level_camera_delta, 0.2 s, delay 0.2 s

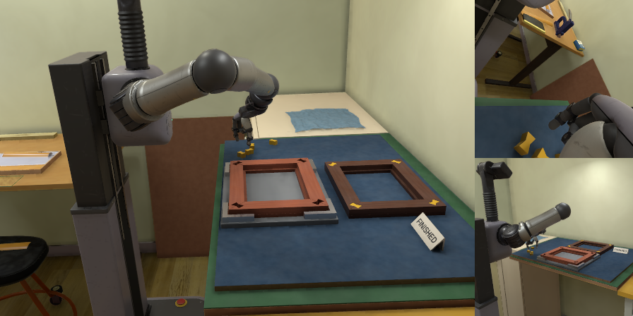R -1 423 1203, 0 100 0, -62 0 79, 27, tips 13 12 104, 13 67 105, 5 37 62, -8 34 55. Base. Camera 493, -2 37 93, 100 4 0

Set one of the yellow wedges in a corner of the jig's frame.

R495522507500492501499t500500500i500500500m500500500r500500500 B500500500
